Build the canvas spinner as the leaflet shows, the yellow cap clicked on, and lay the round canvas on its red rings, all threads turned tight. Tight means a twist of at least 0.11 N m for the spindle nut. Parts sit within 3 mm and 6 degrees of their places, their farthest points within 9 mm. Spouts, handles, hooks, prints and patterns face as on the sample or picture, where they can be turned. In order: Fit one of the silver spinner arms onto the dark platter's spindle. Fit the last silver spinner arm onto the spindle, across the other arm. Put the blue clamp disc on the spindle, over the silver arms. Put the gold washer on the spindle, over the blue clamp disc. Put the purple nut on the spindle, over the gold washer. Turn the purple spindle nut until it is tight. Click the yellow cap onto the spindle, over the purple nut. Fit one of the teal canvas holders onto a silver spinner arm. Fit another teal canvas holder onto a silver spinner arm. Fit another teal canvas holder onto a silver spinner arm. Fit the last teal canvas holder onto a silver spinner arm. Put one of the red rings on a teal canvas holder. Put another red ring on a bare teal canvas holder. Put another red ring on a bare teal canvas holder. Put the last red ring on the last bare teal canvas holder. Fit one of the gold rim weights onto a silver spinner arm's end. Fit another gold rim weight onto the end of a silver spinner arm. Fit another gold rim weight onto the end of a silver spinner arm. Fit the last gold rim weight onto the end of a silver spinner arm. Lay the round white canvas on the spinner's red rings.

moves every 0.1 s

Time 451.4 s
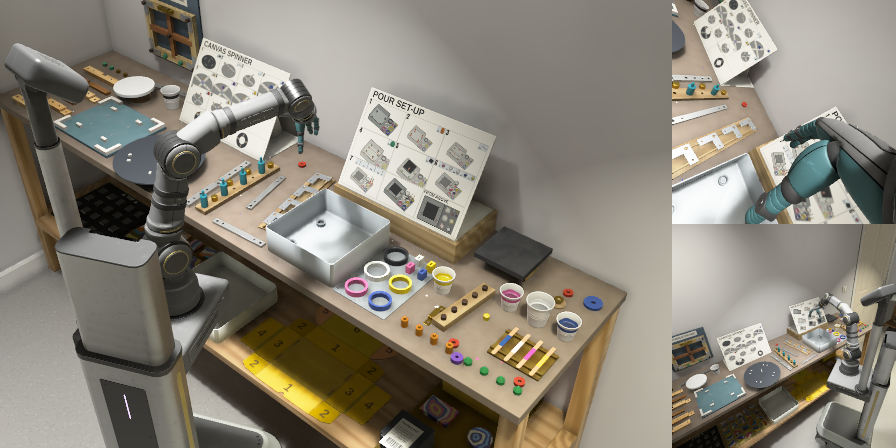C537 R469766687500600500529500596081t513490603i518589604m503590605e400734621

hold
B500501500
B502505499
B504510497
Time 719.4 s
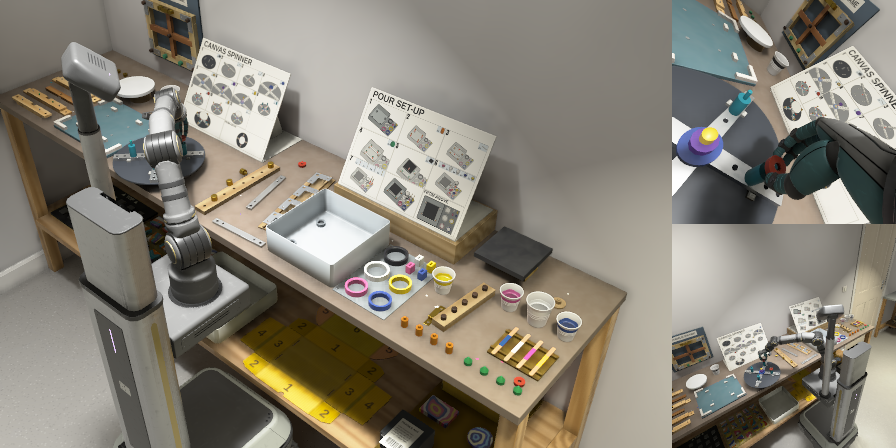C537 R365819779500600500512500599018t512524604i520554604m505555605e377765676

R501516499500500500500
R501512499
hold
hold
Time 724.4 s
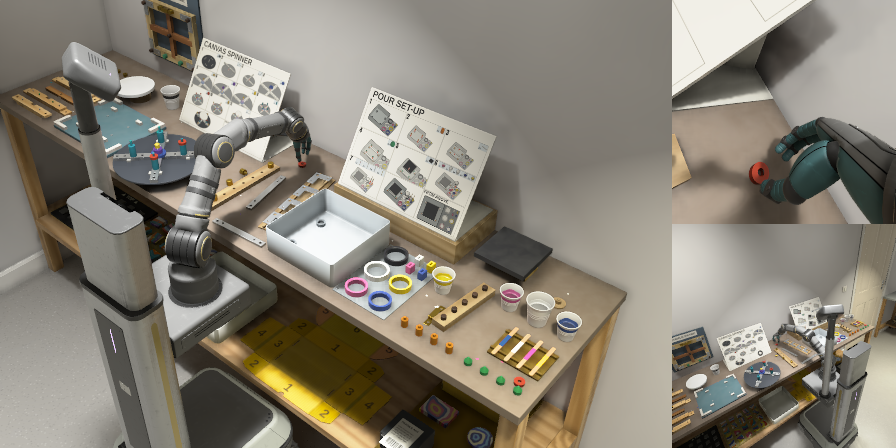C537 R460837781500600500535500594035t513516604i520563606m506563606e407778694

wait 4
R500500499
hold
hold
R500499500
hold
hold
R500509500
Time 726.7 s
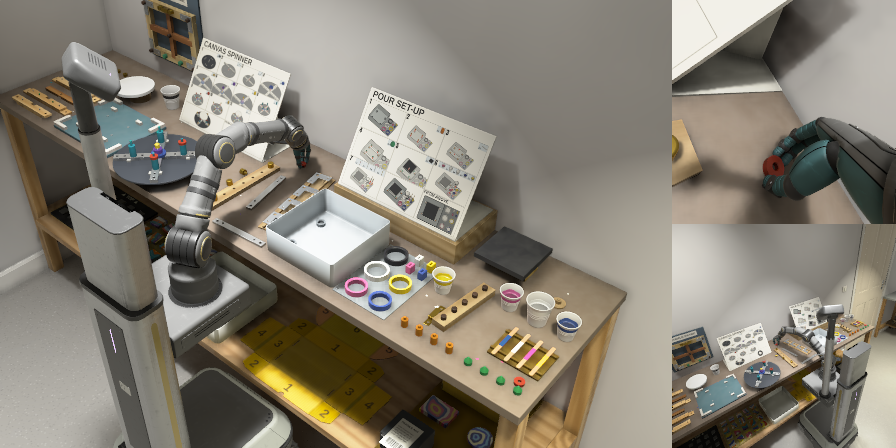C537 R460844781500600500535500594021t513521605i520555606m506555606e407779695

Rt500499500i500493499m500499499
Rt500504499i499496499m500498499
Rt501512497i499495498m499495498
Rt502519495i498493497m499492497
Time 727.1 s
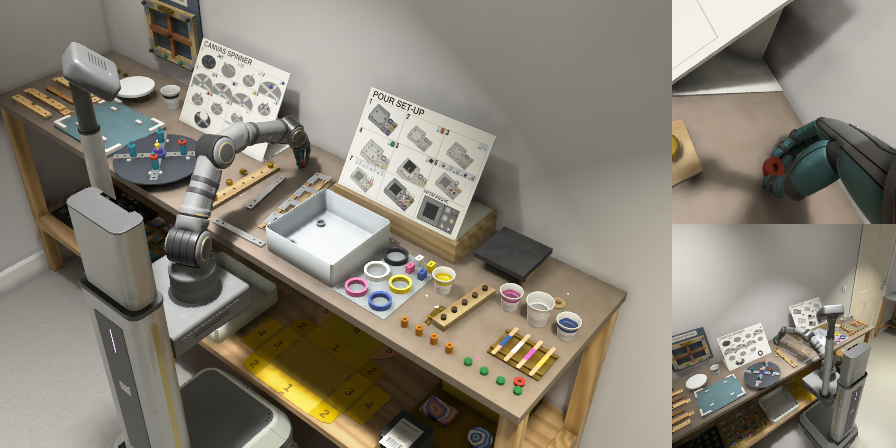C537 R460844781500600500535500594020t513521604i520553606m506553605e407779695

Rt502519495i499491497m499492497
Rm500491496
hold
Ri498491497
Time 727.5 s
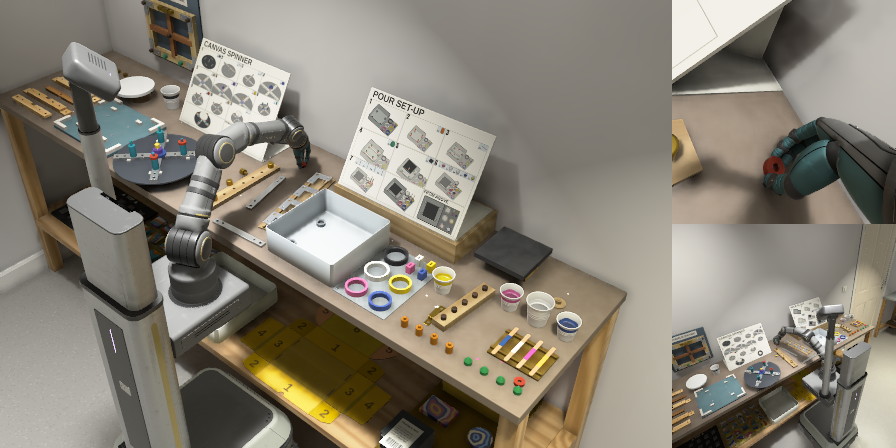C537 R460844781500600500535500594018t513523604i521553605m506553605e407779695

hold
hold
R499486500
R494472499
R481460496500498500500t501515495i499493498m499492497
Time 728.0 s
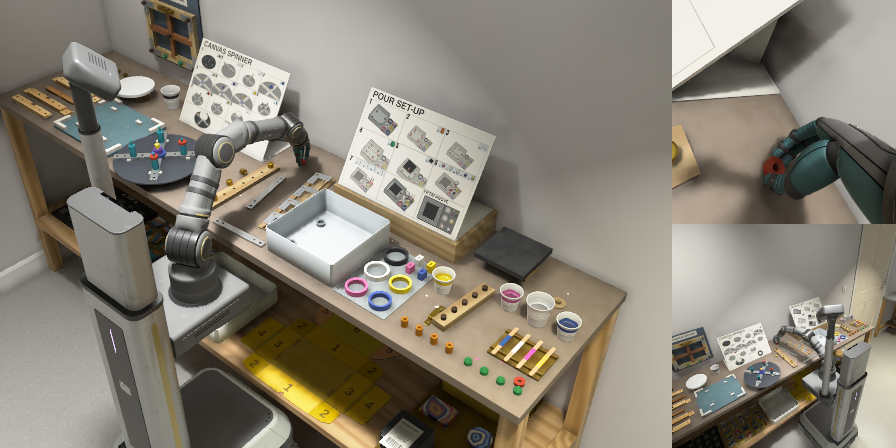C537 R459840781500600499535500594018t513523604i520553605m506553605e406778694

R466460492500496500500t501512497i499494499m499494498
R453467490500494500500
R445475488500493500500
R441483488500492501500t500512497i499493498
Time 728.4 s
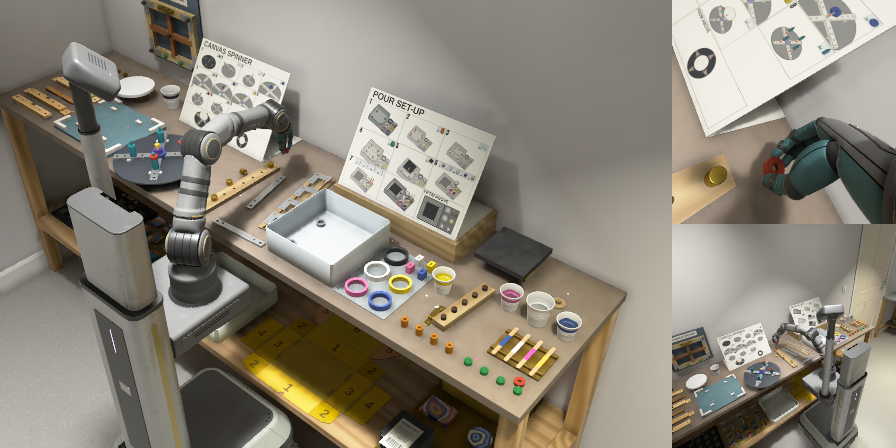C537 R444828778501600500529500596018t513522604i520553606m505553605e398770686

R440487487500492501500t501514496m500493497
R440489488500492501500t501516495i498492497m500492497
R440490489499492500500t501518495i498491497m500491497
R440490490499492500500
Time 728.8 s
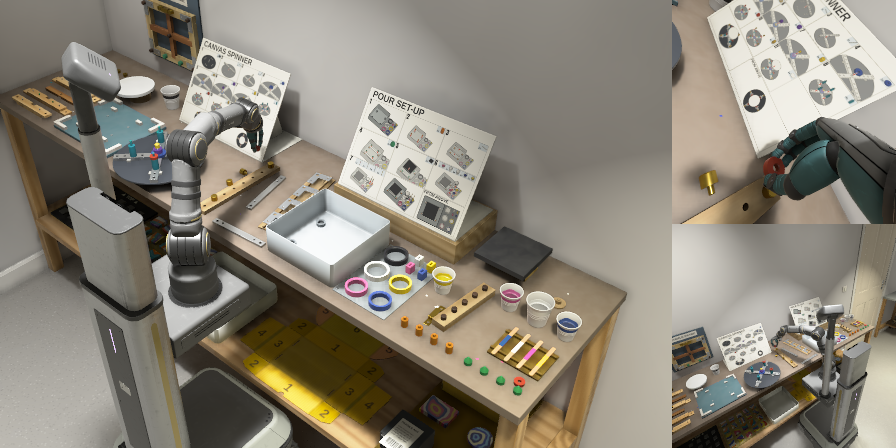C537 R422823773500600500519500598018t513523604i520553606m505553605e392764674

R440490492499492500500
R439489494500492501500m500491496
R439490496500492501500
R439490497500492501500
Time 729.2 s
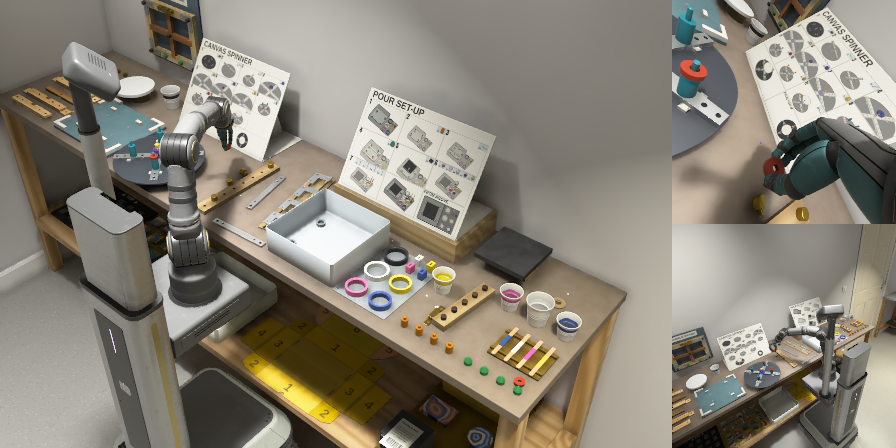C537 R399820770500600500509500600018t512523604i520553606m505553606e390761667

R439489499500492500500
R439489501500492500500t502515496i499493498m500492497
R439489503500492500500t501513496m500493497
R440490504500492501500t502515496m499492497
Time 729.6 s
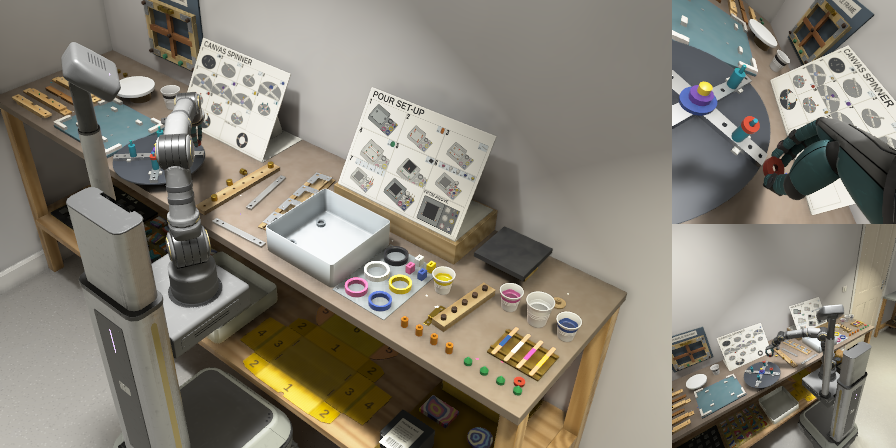C537 R379816770501600500500500600018t513522605i520553606m506553606e387761666

R440490506500492501500t501514496i499494498m499493497
R440490508500492501500t501513496
R439490509500492500500
R440491509500493500500t501514496e477511520
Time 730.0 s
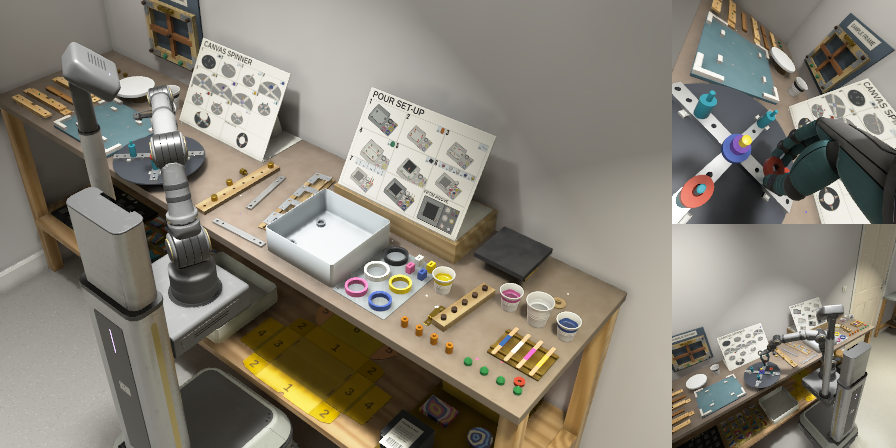C537 R354812773500600500489500599018t513522604i520553605m505553605e382763672

R440492509500493500500t501513497m500494498e475513521
R442496509500493501500e474515522
R447502509500493501500
R461509507500495501500t502515496i498493498m500493497
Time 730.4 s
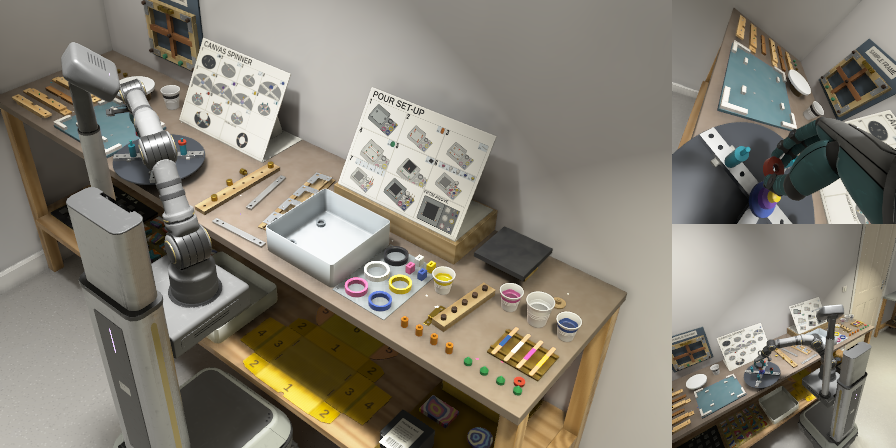C537 R332811776500600499480501598018t513522604i520553605m506553606e372769680

R476514504501496500500t501513496i499494498m500494497
R490510502
hold
R501500500500500501500
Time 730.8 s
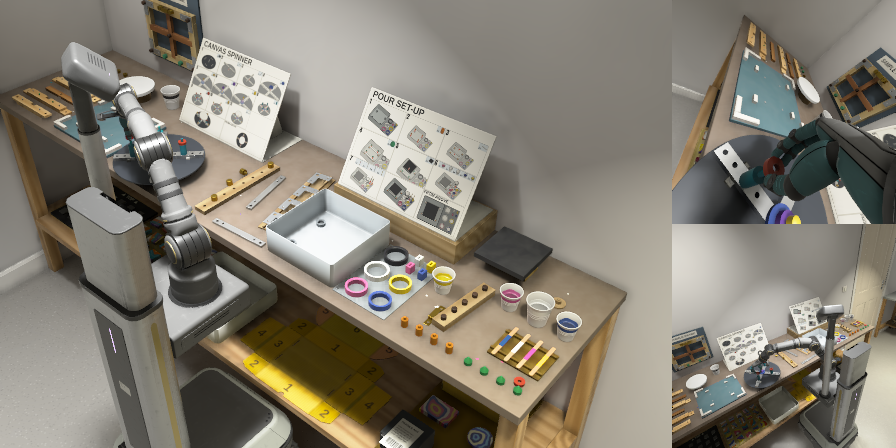C537 R325815777501600500477500597018t513522604i521553605m506553605e369771682

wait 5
R502499500
hold
hold
hold
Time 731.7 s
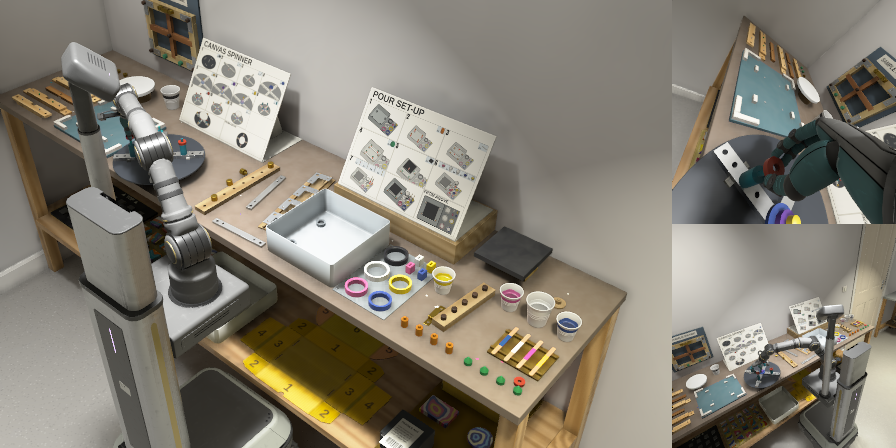C537 R325815777500600500477500597018t513522604i521553605m506553605e370771682

R501503499
R501506498t502513497
R501507499
R502506501
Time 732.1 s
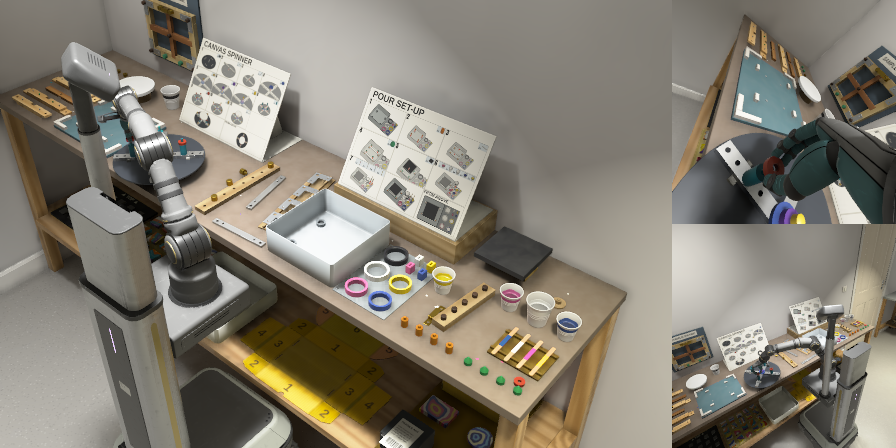C537 R325817776500600500477500597018t513522604i521553605m506553605e370771681

R502508502
R501510501
R501513499
R501516499t502515496i498493498m499493498
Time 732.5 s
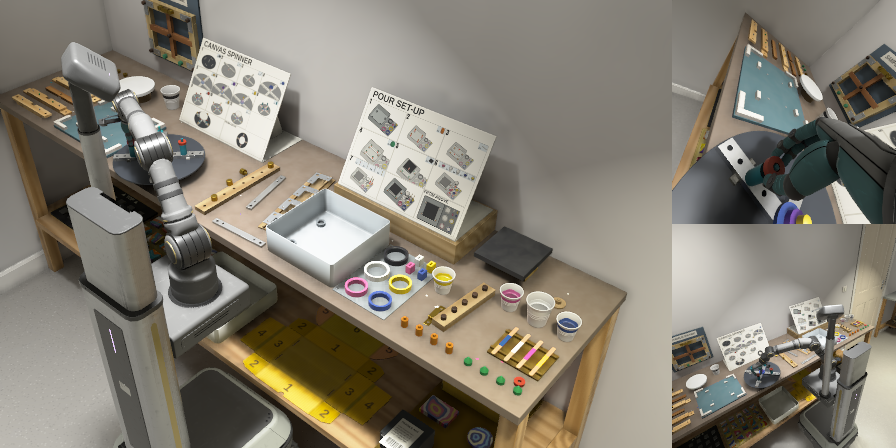C537 R325820777500600500477500597018t513522604i521553605m506553605e370771682

Rt502517495m499492498
R501507500t502518494i498491497m499491497
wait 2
Rt501514496i499494498m500494497
Rt500505499i500498499m500498499
Rt500499500i500501500m500501500
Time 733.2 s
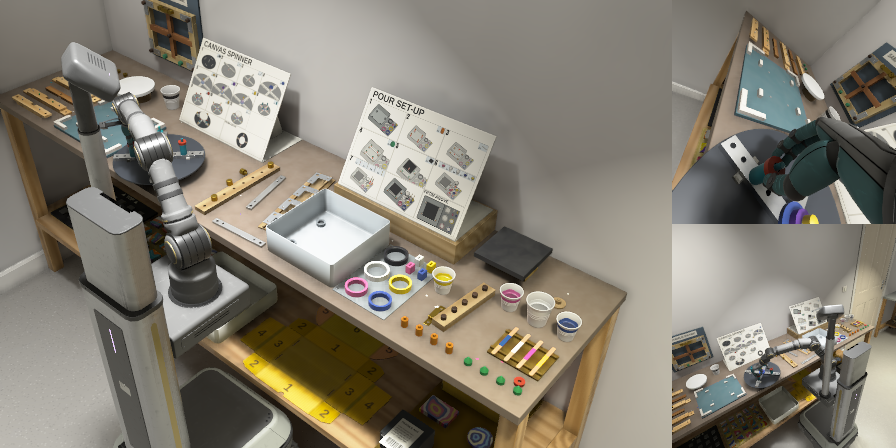C537 R325822777500600500477500597018t513522604i520553605m505553605e369771682

Rt500499500i500501500m500501500
Rt500499500i500502500m500502500
Rt500498500i500503500m500502500
Rt500495500i500507500m500508500
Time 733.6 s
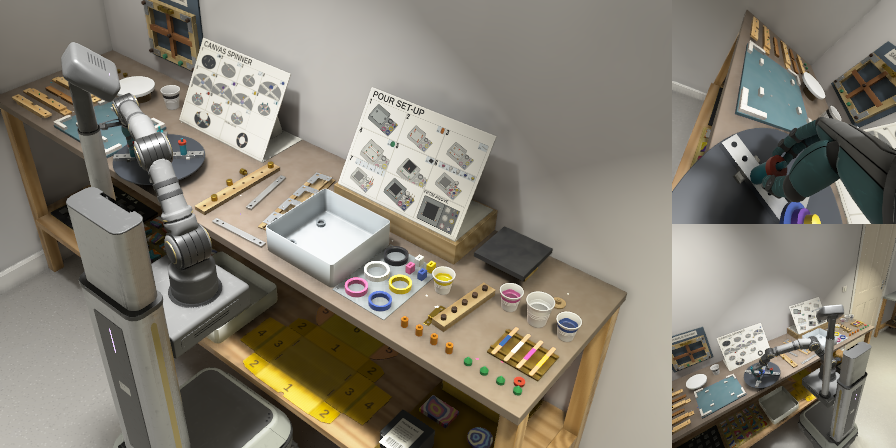C537 R325823777500600500477500597023t513520604i520555605m505555605e369771682

Rm500507500
Rt500498500m500504500
Rm500501500
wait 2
R501490500
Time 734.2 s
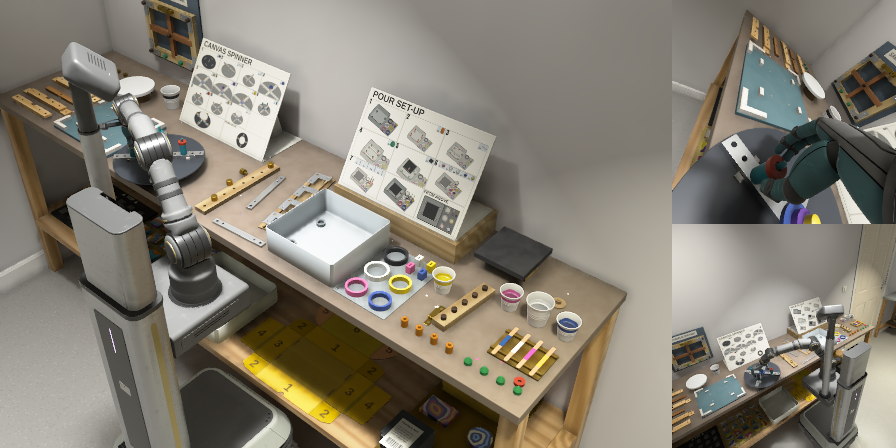C537 R325823777500600500477500597032t513516604i520561605m505562605e369771682

R501481500
R502472500
R502469499
R501472499
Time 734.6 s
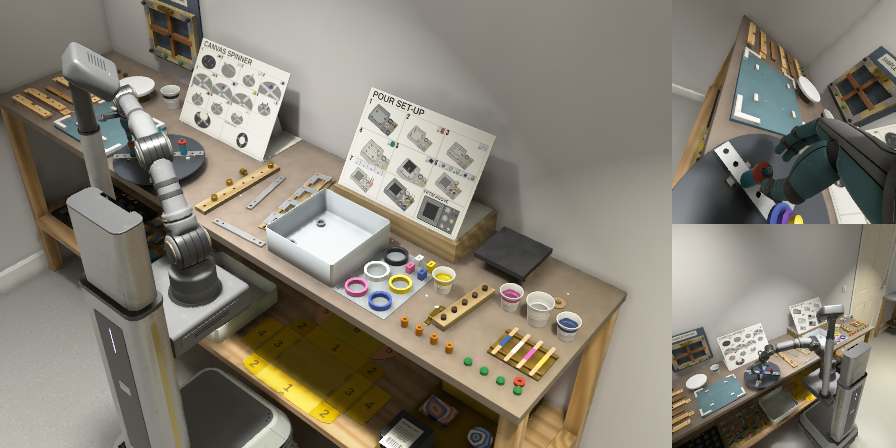C537 R325814777500600500477500597032t513516604i520561605m505562605e370771682

R501479500
R501489500
hold
hold
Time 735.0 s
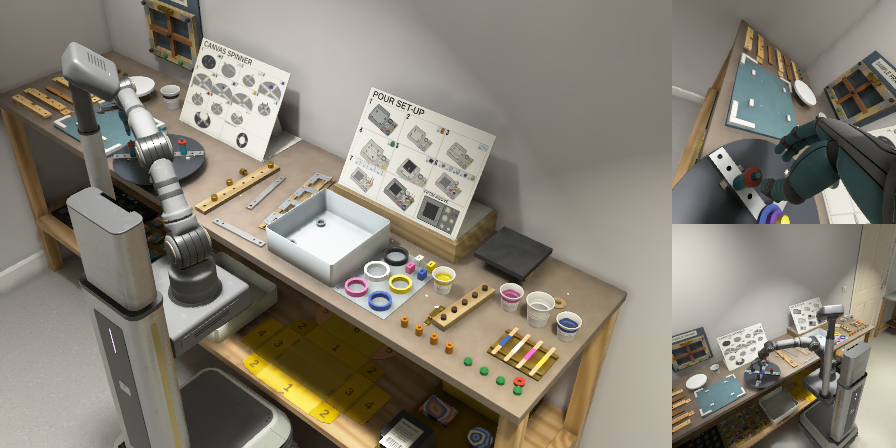C537 R325809777500600500477500597032t513516604i520561605m505562605e370771682

hold
B499495500
B499485500
R503498499501500500500 B498474500
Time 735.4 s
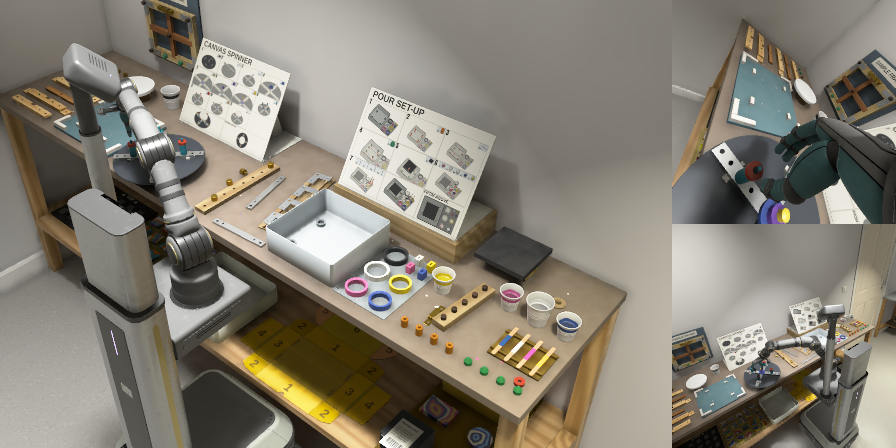C537 R327810775500600499477501597032t513516604i520561605m505562605e372771680

B497464499
B495455499
B495447499
B494441499
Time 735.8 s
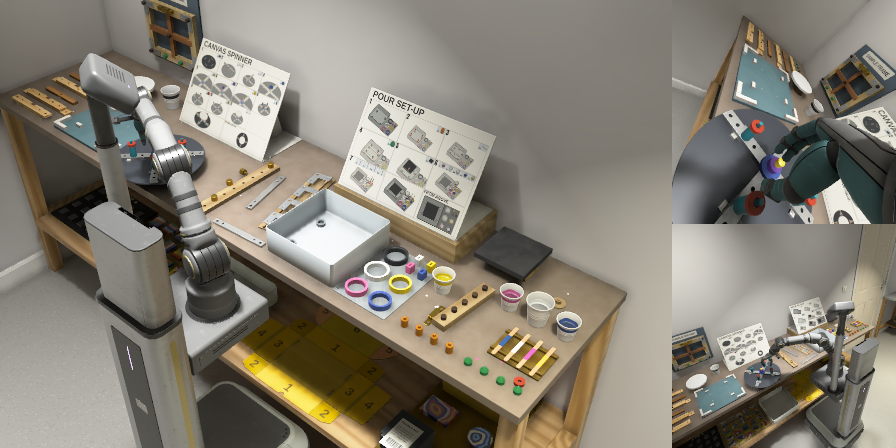C537 R343809760500600500477500597032t513516604i520561605m505562605e385771667

B494436499
B494433500
B494431500
B493432499
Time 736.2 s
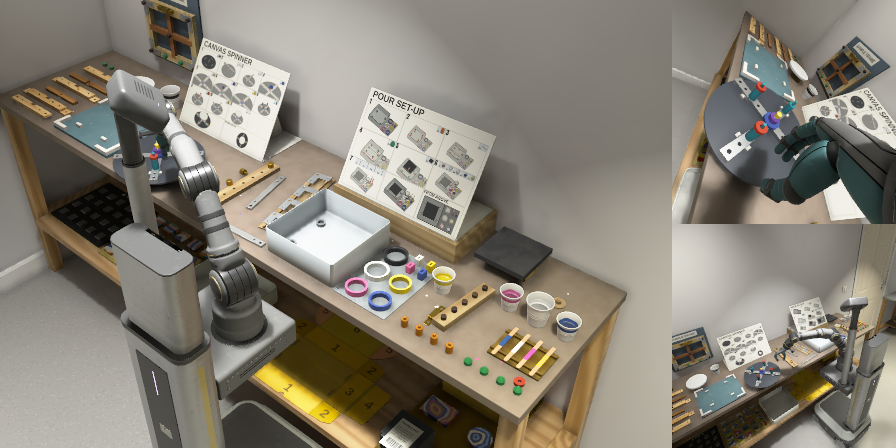C537 R363809739500600500477500597032t513516604i520561605m505562605e404771647

B493434499
B494438499
B495443499
B496451499
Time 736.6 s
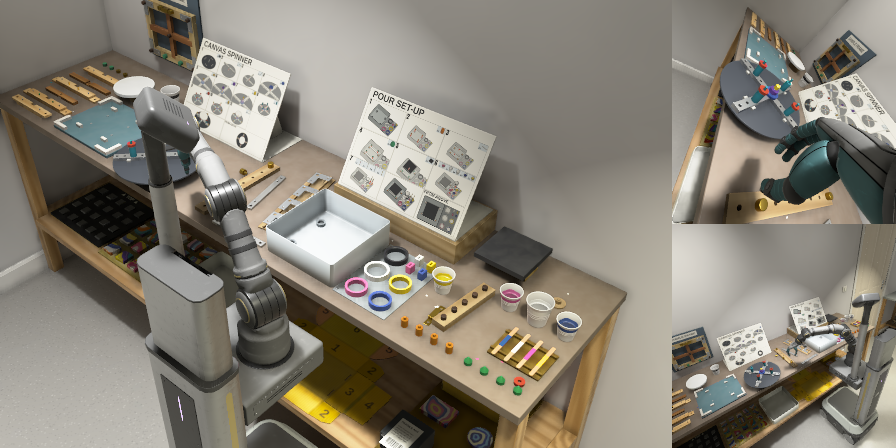C537 R379809722500600500478500597032t513516604i520561605m505562605e423771628

B496459500
B497469500
R500500500 B498479500
B499490500
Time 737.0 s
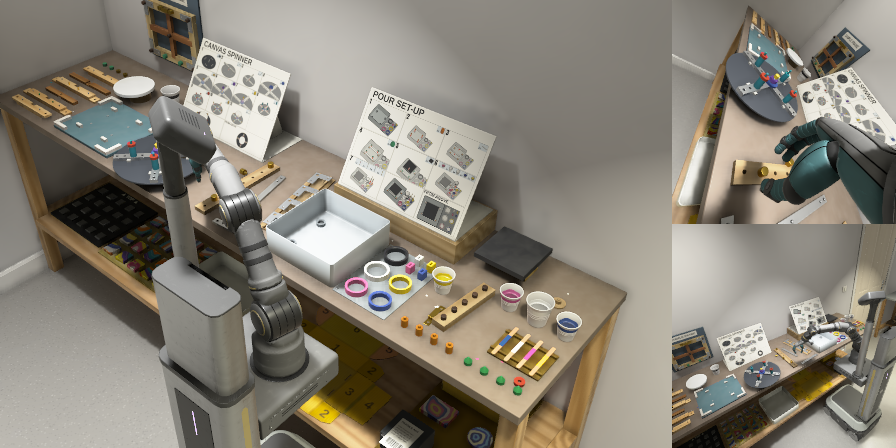C537 R389809712500600500478499597032t513516604i520561605m505562605e433771617

hold
hold
hold
hold
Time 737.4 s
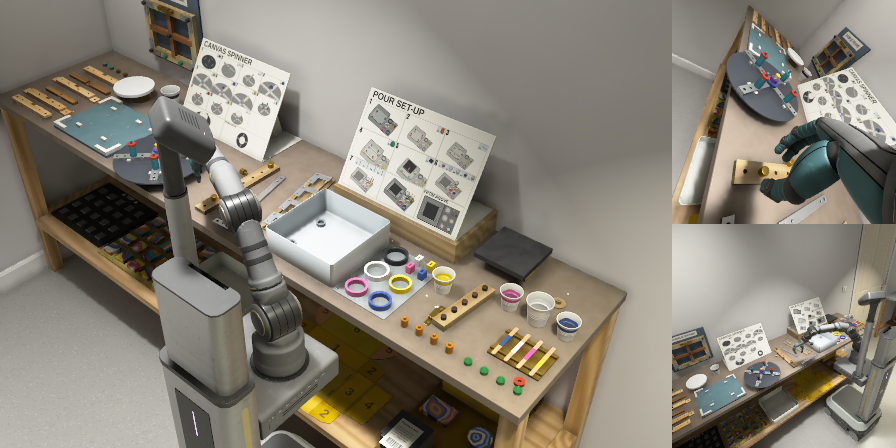C537 R389809712500600500478500597032t513516604i520561605m505562605e433771617

R515500491500504500500t500499500i500502500m500502500
R528502482500508500500
R543503472500513500500m500501500
R550504467500515500500
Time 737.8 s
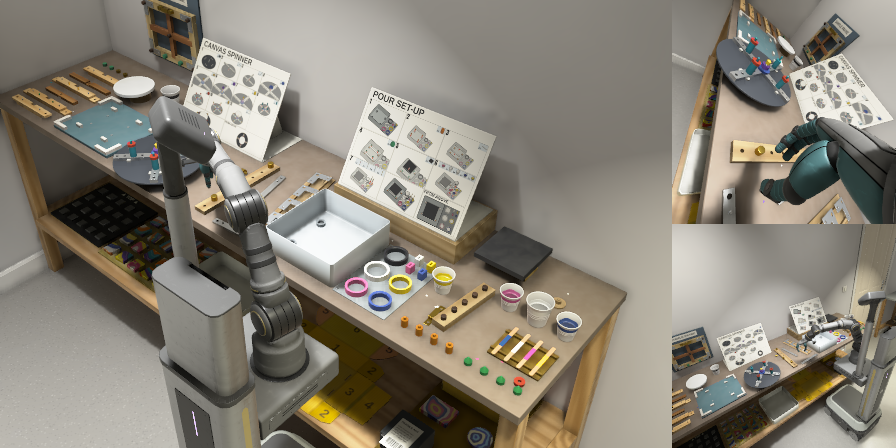C537 R398810707500600501486499599035t513516604i520563605m505563605e438766610

R555504464500516500500
R556504463500517500500
R556504464499517500500
R556505464499517500500
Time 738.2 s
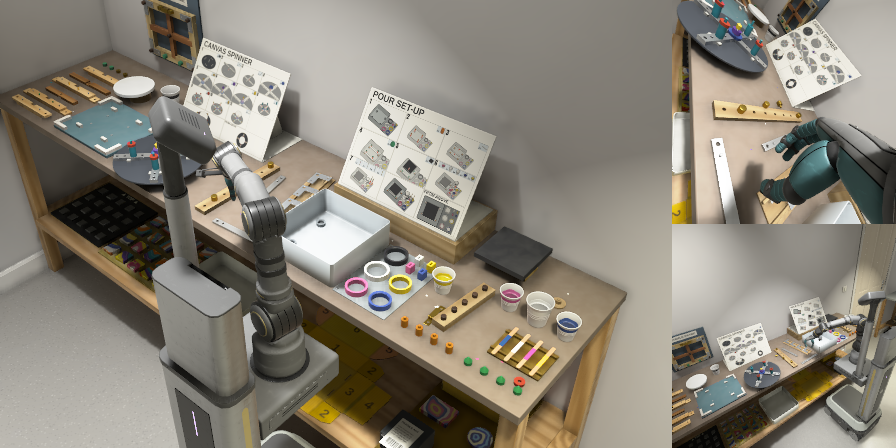C537 R418812694500600501507499600035t513516604i520563605m505563605e449760595

R556505464499517500500
R556504464499517499500
R556504464499517499500
R556504464499517499500e525506463
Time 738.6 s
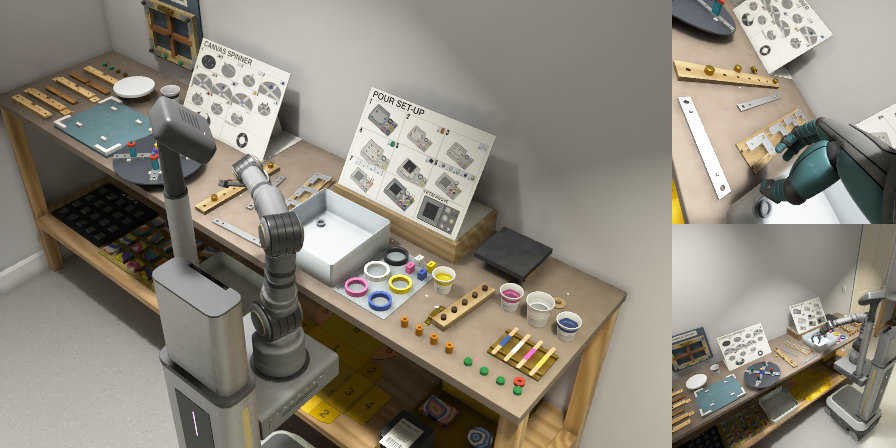C537 R438814681500600501528500596035t513516604i520563605m505563605e460760581

R556504464500517500500
R556504464500517500500
R556504464499517499500
R556504464499517499500
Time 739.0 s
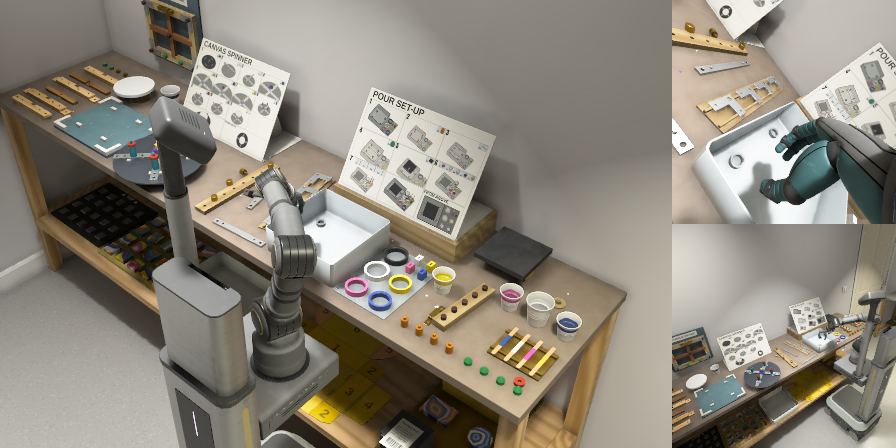C537 R461816666500600501550500587035t513516604i520563605m505563605e467764567

R556504464499518499500e506515466
R556505463499518500500e504516467
R556504463499517500500e500516469
R555504462499517500500e495516471
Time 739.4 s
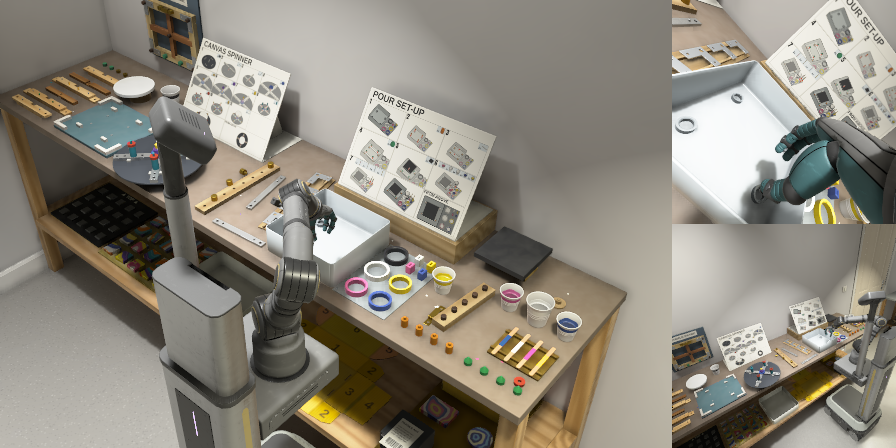C537 R481818653499600501567500574035t513516604i520563605m505563605e469770554

R554504461499517499500e492515473
R554504461500518499500e489514476
R553504460500518499500e487512479
R553504459499517499500e486511483
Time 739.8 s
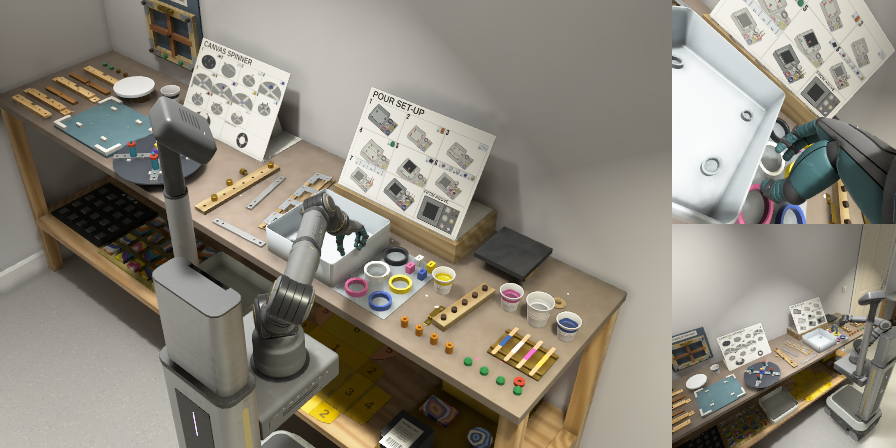C537 R498819641500600501580500560035t513516604i520563605m505563605e466775545

R552504458499517499500e485509487
R552504457499517500500e487507490
R551504456500518500500e493508490
R550504455499518500500e498508491
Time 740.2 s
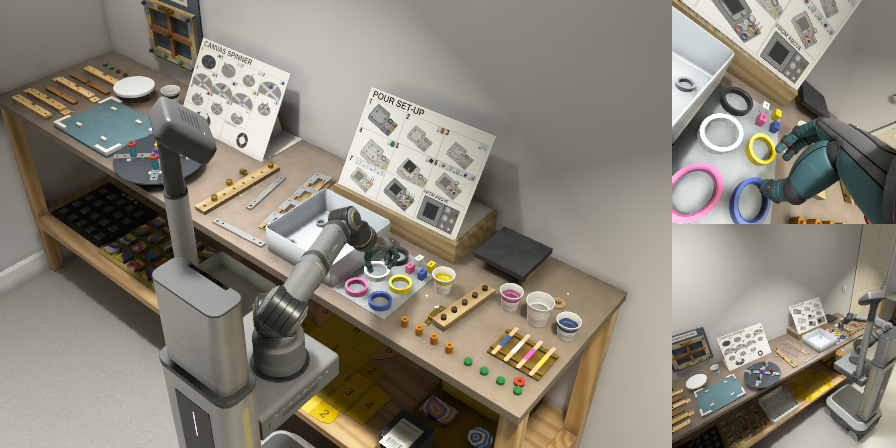C537 R519822623499600501592500539035t513516604i520563605m505563605e462779540

R550504455499517499500e497505494
R550504454499517499500
R549504454499517499500
R549504453499518499500
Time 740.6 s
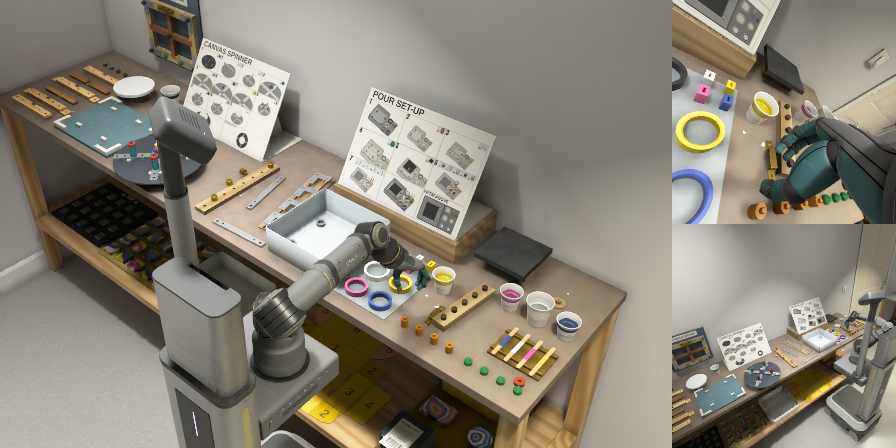C537 R534823609499600501598500522035t513516604i520563605m505563605e461779539

R549504453499518499500
R549503453499518499500e507490512
R549503453499517499500e513492511
R549503453499517499500e518494511
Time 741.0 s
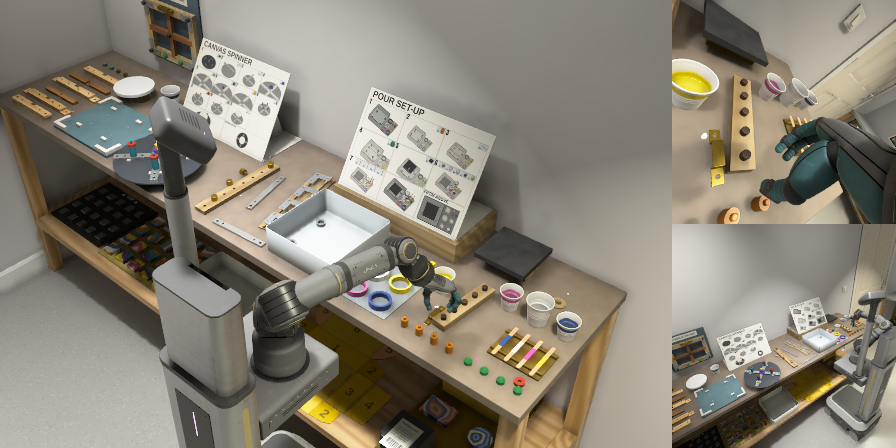C537 R551825593499600501600501500035t513516604i520563605m505563605e463776543

R549504453499518499500e522495512
R549503453499518499500e526498511
R549503453499517499500e530503509
R549503453499517499500e533508507
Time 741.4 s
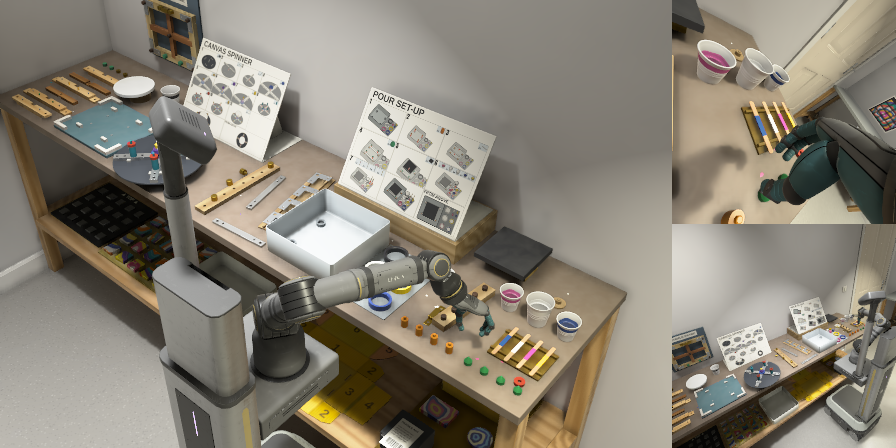C537 R571828574499600501597501477035t513516604i520563605m505563605e472776546

R549504453499517499500e536513505
R548504454499518499500
R547509455499517499500
R543513459499515499500
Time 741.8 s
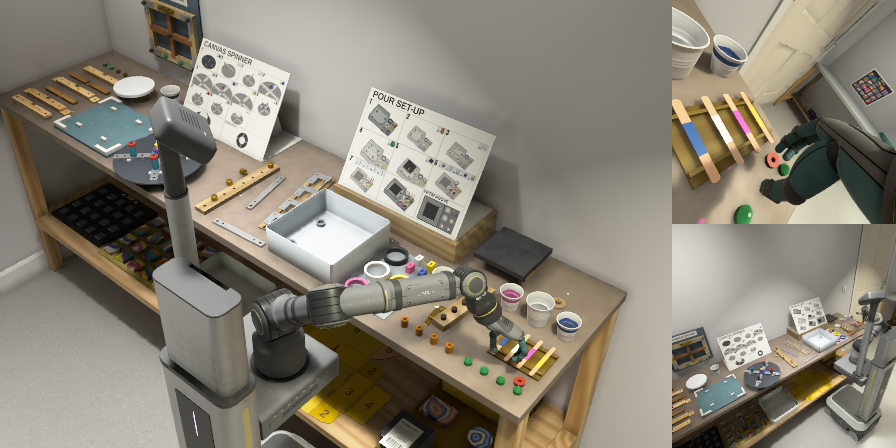C537 R588831558499600501590501457035t513516604i520563605m505563605e486782548

R532517469499511499500
R519517480499507498500
R509511491499504498500
hold
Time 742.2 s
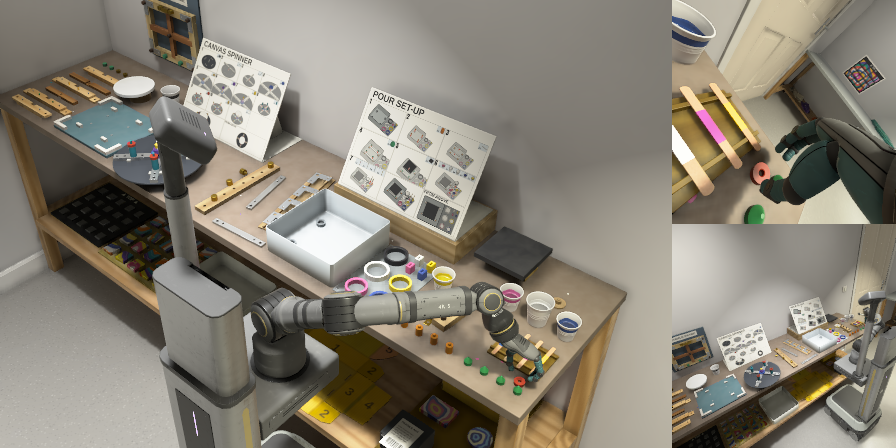C537 R595837551500600501586500449035t513516604i520563605m505563605e494788549

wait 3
R500499500
hold
hold
R499499501
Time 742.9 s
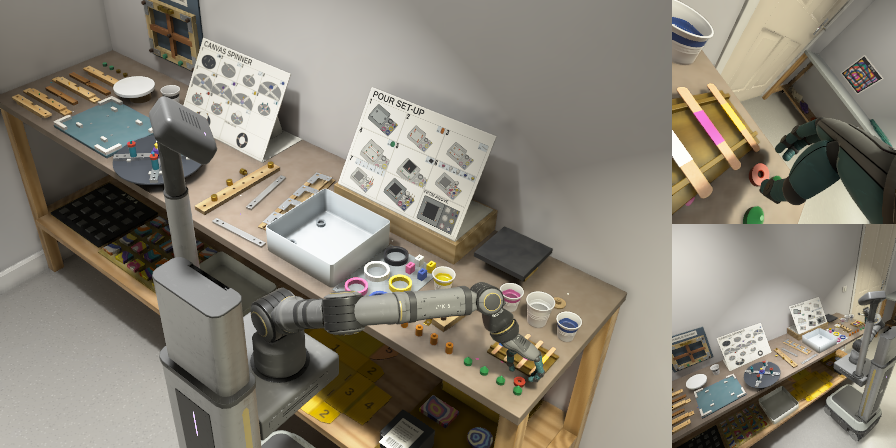C537 R595837551500600500586500449035t513516604i520563605m505563605e494788549

hold
hold
R500500500
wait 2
R500509502
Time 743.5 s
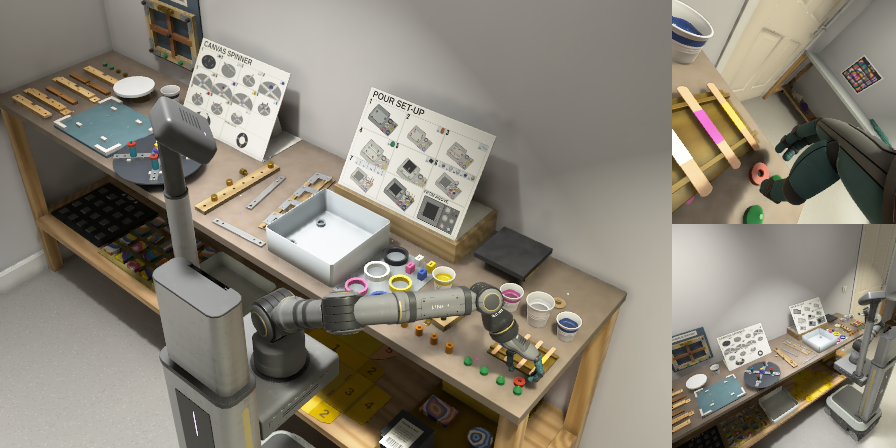C537 R595837551501600500586500449035t513516604i520563605m505563605e494788549

R500518502500500501500
R500522502
R500518501
R500511501
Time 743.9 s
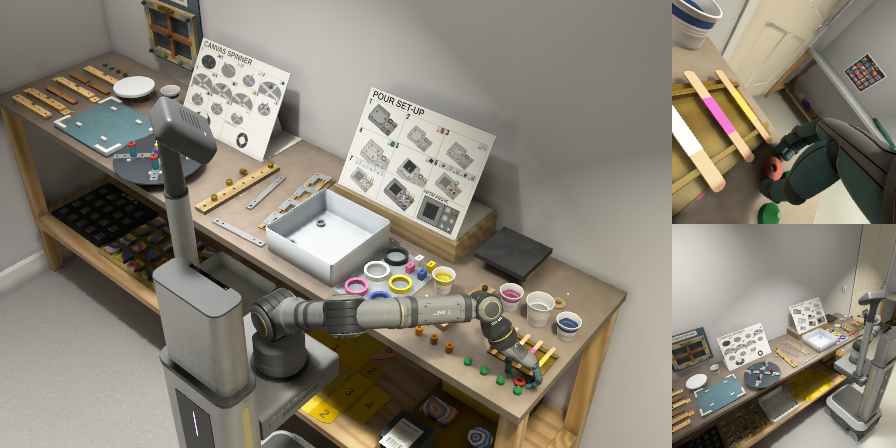C537 R595844551500600500586500449035t513516604i520563605m505563605e494790548

R500505501
hold
Rt500502500i500497500m500498500
Rt500505500i500495500m500495500
hold
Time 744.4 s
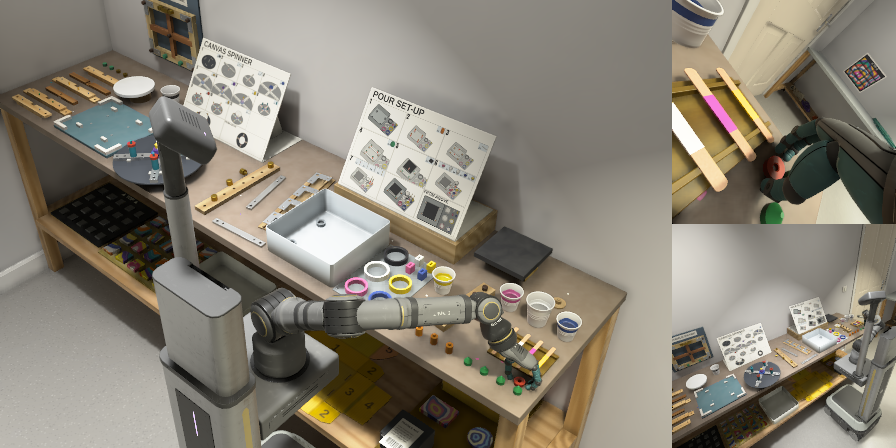C537 R595844551500600500586500449031t513517604i520562605m505561605e494790548

Rt499504500i500495500m500495500
Rt499503500i499495500m500495500
Rt500503500i499495500m500495500
Rt500503500i500494500m500495500
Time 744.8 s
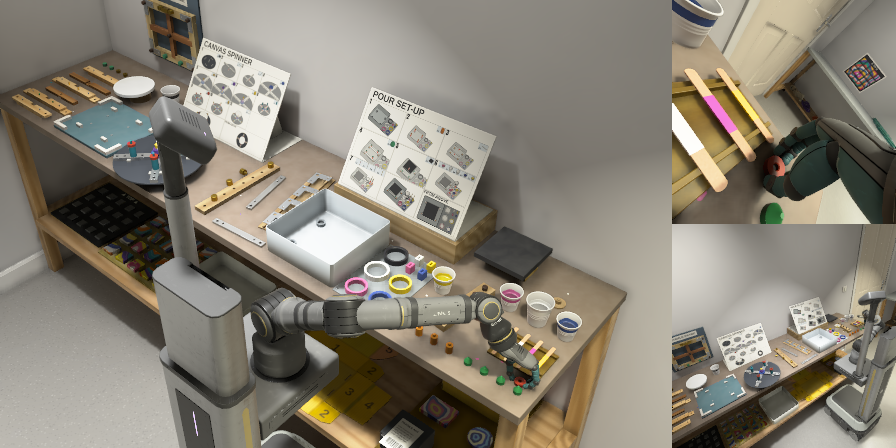C537 R595844551500600500586500449023t513521604i520559606m505556605e494790548

Rt500499500i500494500m500501500
Ri500493500m500501500
Ri500493500
Rt500501500i499497499m500499500
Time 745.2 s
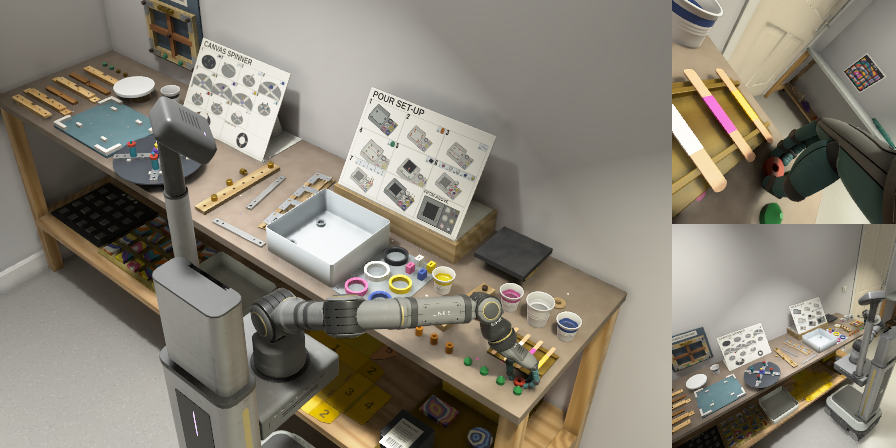C537 R595844551500600500586500449022t512520604i521554607m505555605e494790548

Rt501509499i499495498m500496499
Rt502516496i498493497m500493497
Rt502519495i498490497m500492497
Rt502517495
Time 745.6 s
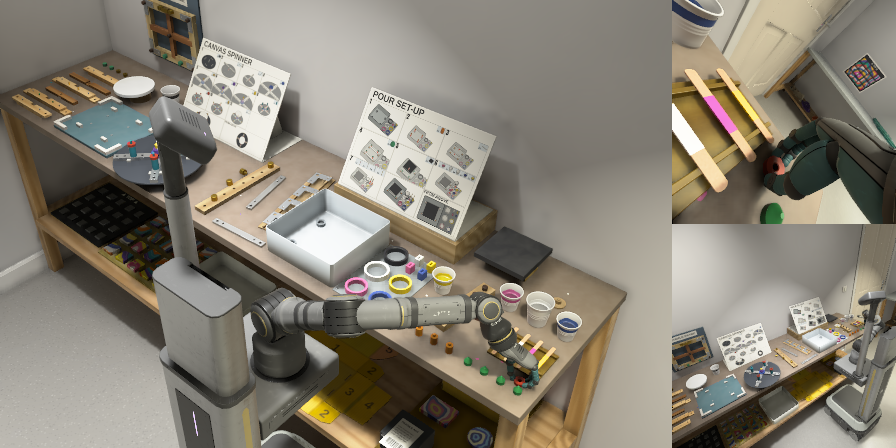C537 R595844552500600500586500449018t513523604i520554606m505553605e494790548

Ri498488496
hold
hold
R500486500
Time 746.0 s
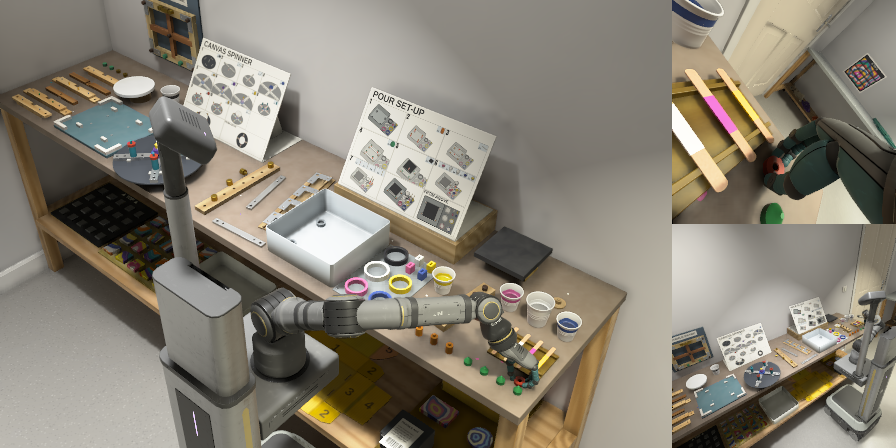C537 R595844552500600500586500449018t513523604i520554606m506553605e494790548

R498471499
R492457491t501514496i499490497m499494498
R485456484t501512497i499491498m499495499
R482466481
